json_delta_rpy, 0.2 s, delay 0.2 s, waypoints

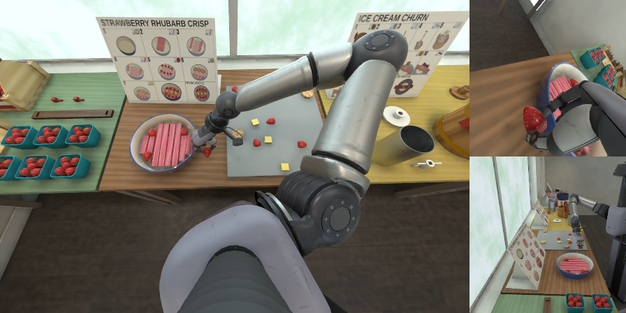R 362 -41 80, -1 -1 -100, 14 99 -1, 14, tips 13 20 104, 13 57 105, 6 37 57, -8 35 50. Base. Head -26 67. Camera 103 -27 580, 35 -17 -92, -44 -90 0

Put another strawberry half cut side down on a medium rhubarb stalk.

{"arm": {"position": {"x": 48.8, "y": 83.2, "z": 0.1}, "rotation": {"roll": 0.6, "pitch": -0.1, "yaw": -1.8}, "grip": 0.02, "thumb": {"thumb_x": 0.7, "thumb_y": 7.7, "thumb_z": -1.5}, "index": {"index_x": 0.9, "index_y": -7.2, "index_z": -1.7}, "middle": {"middle_x": -0.1, "middle_y": 0.0, "middle_z": 0.6}, "ring": {"ring_x": 0.0, "ring_y": 0.0, "ring_z": -0.1}}, "base": {"forward": -0.1, "left": 0.0, "turn_left": 0.0}, "head": {"pan": 0.0, "tilt": -0.1}}
